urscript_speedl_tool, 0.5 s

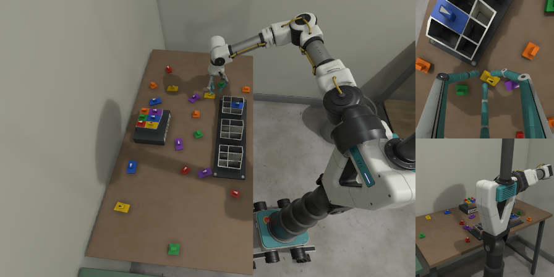R 44 1006 902, -1 100 -2, -99 0 10, 32, tips 0 -22 199, 19 12 199, -19 11 199. Base. Camera 1946, 0 86 50, 100 0 0

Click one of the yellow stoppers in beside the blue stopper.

speedl(in_tool([-0.018, 0.032, 0.080, 0.01, -0.01, -0.02]), a=5)
rq_move(209)
set_thumb([0.000, 0.000, 0.000])
set_index([0.000, 0.000, 0.000])
set_middle([0.000, 0.000, 0.000])
set_base([0.000, 0.000, 0.000])
